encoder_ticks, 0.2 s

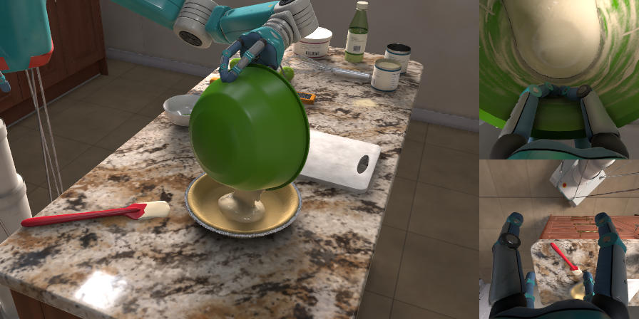R joints 90 16 -64 95 90 -99 6, 352 44 231, 0 0 -100, 0 100 0, 126, tips 0 -73 123, 72 0 123, 0 72 123, -72 0 123. L joints 29 56 10 65 -65 83 53, 539 469 272, 51 -81 -28, 65 58 -49, 1, tips 0 8 121, 9 0 121, 0 -7 122, -6 0 122. Torso joints 576. Camera 1230 194 598, -77 33 -54, 38 93 3
3072,2232,1322,3131,3076,922,2117,126,0,-73,123,72,0,123,0,72,123,-72,0,123,2381,2690,2161,2783,1311,2995,2651,1,0,8,121,9,0,121,0,-7,122,-6,0,122,576

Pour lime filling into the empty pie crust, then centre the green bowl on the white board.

3072,2232,1322,3132,3076,922,2118,126,0,-73,123,72,0,123,0,72,123,-72,0,123,2376,2687,2169,2780,1321,2996,2645,0,-3,-14,104,1,1,118,-8,23,96,25,1,92,576
